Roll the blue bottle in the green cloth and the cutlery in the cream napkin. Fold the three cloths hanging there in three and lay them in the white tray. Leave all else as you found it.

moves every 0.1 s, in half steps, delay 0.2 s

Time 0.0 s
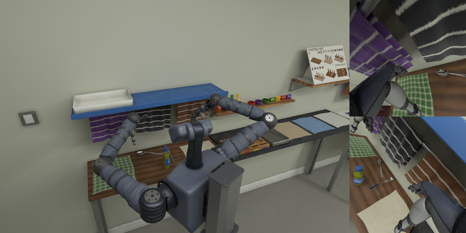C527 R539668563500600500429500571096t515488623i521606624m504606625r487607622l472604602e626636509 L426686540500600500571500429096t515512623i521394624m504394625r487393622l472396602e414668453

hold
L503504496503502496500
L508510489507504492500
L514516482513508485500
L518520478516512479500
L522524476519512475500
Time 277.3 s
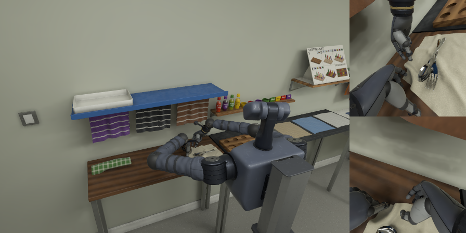C527 R536731591471586458465531588020t515523624i515571625m507544574r491540566l479539559e629675550 L523736568507600496485497401067t515512623i515403626m506457574r490460566l478461559e475677477

hold
hold
Li501502500
Li501501500
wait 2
Li501502501
hold
Li501503501
hold
Li501502500
hold
Li501501500
hold
R496502497 Li501502501
R494504496499500498500 Li501503501
R490506494497500499500
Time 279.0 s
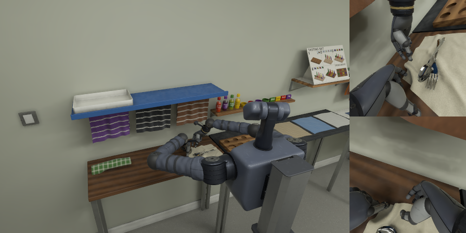C527 R535731591471586458465531588020t515523624i515571625m507544574r491540566l479539559e629675550 L523736568507600496485497401067t515512623i516403626m506457574r490460566l478461559e475677477

R490506494497500499500
R491506491496500497500
R493506490496500497500
R493504490496500497500
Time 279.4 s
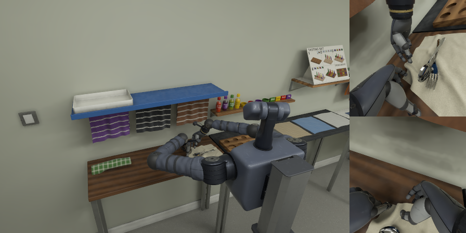C527 R534732589471586457465532588020t515523624i515571625m507544574r491540566l479539559e627675549 L523736568507600496485497401067t515512623i516403626m506457574r490460566l478461559e475677477

R495504489495500498500
R496502488492500497500 Li500503501
R499500489492500497500
R501498488491500495500
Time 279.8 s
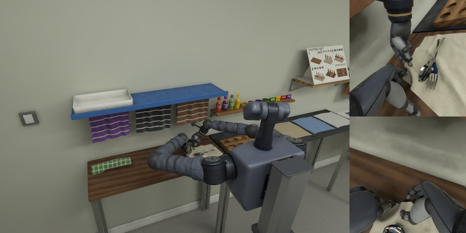C527 R532733587473585454466536587020t515523624i515571625m507544574r491540566l479539559e625675548 L523736568507600496485497401067t515512623i516403626m506457574r490460566l478461559e475677477

R504500489489500496500
R504500489492500497500 Li501502500
R505500488492500497500 Li501501500
R505500488494500496500
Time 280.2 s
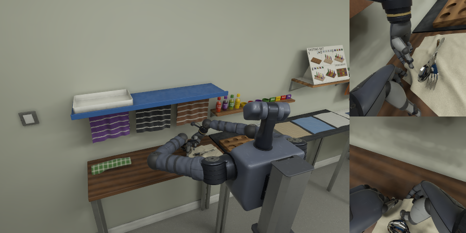C527 R533733584475582449467543584020t515523624i515571625m507544574r491540566l479539559e623675548 L523735568507600496485497401067t515512623i515404626m506457574r490460566l478461559e475677477

R505500491495500498500 Li501501500
R504500494496500497500
R503500496497500499500
hold
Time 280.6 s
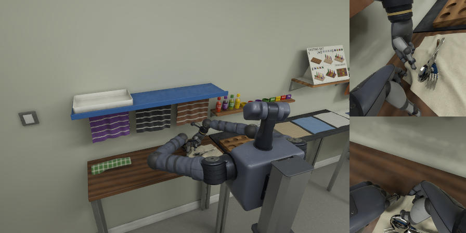C527 R534733581476580445467547582020t515523624i515571625m507544574r491540566l479539559e624675548 L523736568507600496485497401067t515512623i515403626m506457574r490460566l478461559e475677477

hold
Li500503501
hold
Li500504501
Rt500502500i500497500 Li501504501
R499502503499500498500t500507499i500494499m500500499r499500499
R497504504t500503500i500498500m499500500r499500500 L499510498
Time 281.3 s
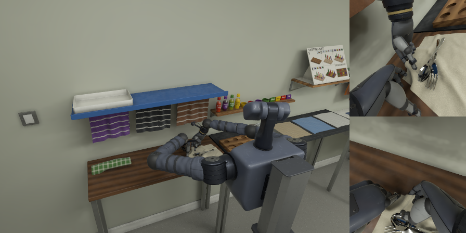C527 R534732581477579444468548581020t515523624i515571625m507544574r491540566l479539559e624675548 L523736568507600496485497401067t515512623i515403626m506457574r490460566l478461559e475677477

R497504504t500505499i500496499
R497504504t501512497i501489497m500500497r500500497l500501498 L501508497
R498502505t500502500i499497500m500500501r501500500l500500501
R498502505t500501501i499500501m500500501l500500501 L501510497
